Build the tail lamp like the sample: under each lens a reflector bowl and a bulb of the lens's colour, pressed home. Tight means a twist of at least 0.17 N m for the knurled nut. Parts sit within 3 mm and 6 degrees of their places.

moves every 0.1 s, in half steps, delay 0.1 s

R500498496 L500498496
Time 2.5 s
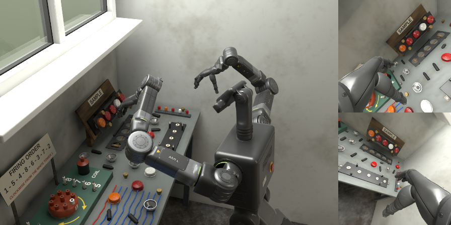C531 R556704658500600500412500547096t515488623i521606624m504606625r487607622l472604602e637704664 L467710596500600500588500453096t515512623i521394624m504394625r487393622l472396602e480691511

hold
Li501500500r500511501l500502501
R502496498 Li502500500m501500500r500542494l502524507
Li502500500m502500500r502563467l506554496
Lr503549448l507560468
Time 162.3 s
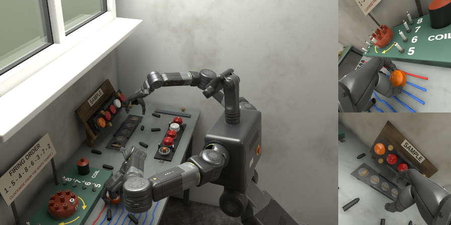C531 R464741661500600500403500523073t515503624i524590626m506591625r490540566l478539560e560704688 L449777535500600499587500550044t515483624i524424625m506424625r490460562l479460556e482712471

L502492502r500500497l500500498
L502480502500502500500l500500498
L508458508500506500500t501485498r500499497l500500498
L517436521500514500500
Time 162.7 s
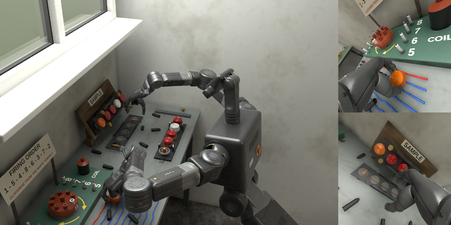C531 R464742661500600500403500523073t515503624i524590626m506591625r490540566l478539560e560704688 L449774535500600499587500549044t515484624i524424625m506424625r491460559l479460553e482712471

L531430543500520500500m500507499l500499498
L548442569500524500500r499499499e475470543
L561462588500524500500e462468569
L565478596500524500500e457472585
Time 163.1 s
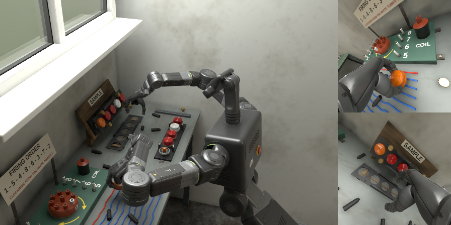C531 R464741661500600500403500523073t515503624i524590626m506591625r490540566l478539560e560704687 L456762546500600500593500536044t515483624i524424625m506424625r490459557l479459551e480707475

Re500494498 L567490598500526500500r500498499l500499500e459476595
L569494598500526500500e463480601
L571498596502526498500e471482605
L569502596502526498500e481474611
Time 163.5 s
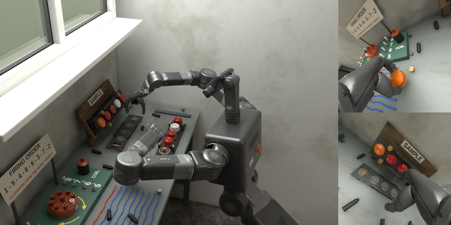C531 R464741661500600500403500523073t515503624i524590626m506591625r490540566l478539560e560703687 L469761566499600499598501519044t515483624i524424625m506424625r490457556l478458551e472702494

L567498598500526500500e490464620
L567496598500526500500e499466618
L567498596500524500500
L565496596502524500500
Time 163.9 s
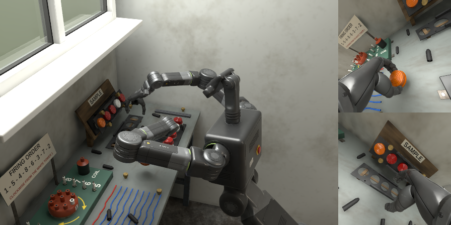C531 R464742661500600500403500523073t515503624i524590626m506591625r490540566l478539560e560704687 L483761586500600499600500501044t515483624i524424625m506424625r490457556l478458551e469696518

L567498594502526498500
L567498596502526498500e523496601
L563498590500524500500
L560498584500522500500
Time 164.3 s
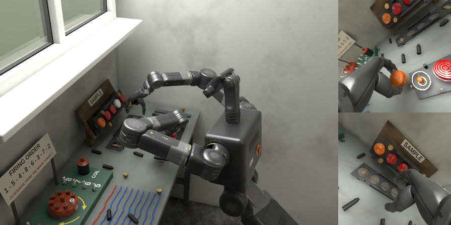C531 R464742661500600500403500523073t515503624i524590626m506591625r490540566l478539560e560704687 L496761606500600499599500484044t515483624i524424625m506424625r490457556l478458551e472695539

L546504561502518500500
L523512531
L506514506
L500508498
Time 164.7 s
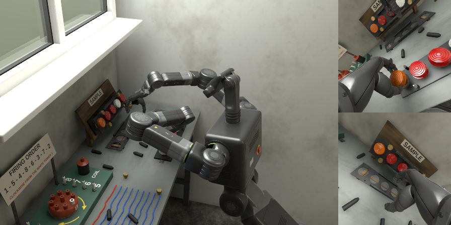C531 R464741662500600500403500523073t515503624i524590626m506591625r490540566l478539560e560704687 L504763617500600500597500474044t515483624i524424625m506424625r490457556l478458551e477696553

hold
hold
hold
hold
L500498496
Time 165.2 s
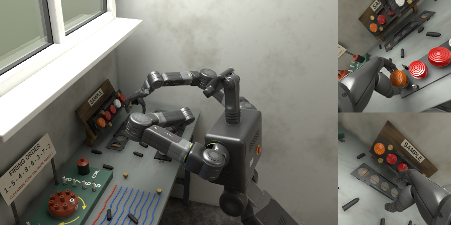C531 R464741662500600500403500523073t515503624i524590626m506591625r490540566l478539560e560704687 L504763617500600500597500474044t515483624i524424625m506424625r490457556l478458551e477697553

L500498494
hold
L500498496
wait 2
L500506498
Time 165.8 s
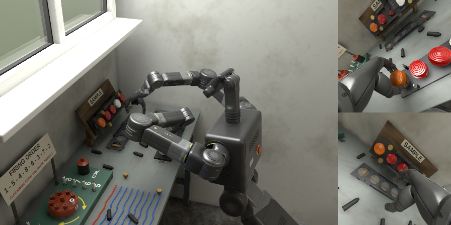C531 R464742662500600500403500523073t515503624i524590626m506591625r490540566l478539560e560704687 L504763616500600500597500474044t515483624i524424625m506424625r490457556l478458551e476697553

L500514498
L500518498
L500516498
L500516496
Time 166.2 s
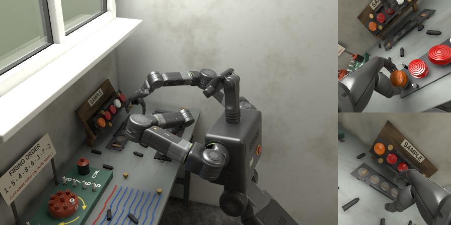C531 R464742662500600500403500523073t515503624i524590626m506591625r490540566l478539560e560704687 L503766616500600500597500474044t515483624i524424625m506424625r490457556l478458551e476699553

L500516496
L502518496
L502520496
L502518494
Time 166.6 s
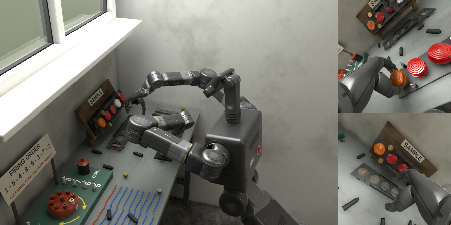C531 R464741662500600500403500523073t515503624i524590626m506591625r490540566l478539560e560704687 L503768616499600501597501474044t515484624i523424625m506425625r490457556l478458551e476700554

L502520494
L502520494e500504502
L502520494
hold
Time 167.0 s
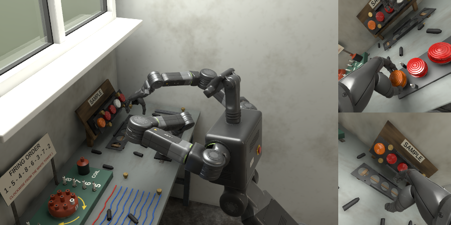C531 R464742661500600500403500523073t515503624i524590626m506591625r490540566l478539560e560704687 L503769616499600501597502474044t515484624i523424625m506425624r490457556l478458551e476700554

hold
hold
Rt500499500i500503499m500501500
Rt500490499i499513496m500507499r500500504l501499501
Rt500476494i498526490m499521494r498510529l501499514
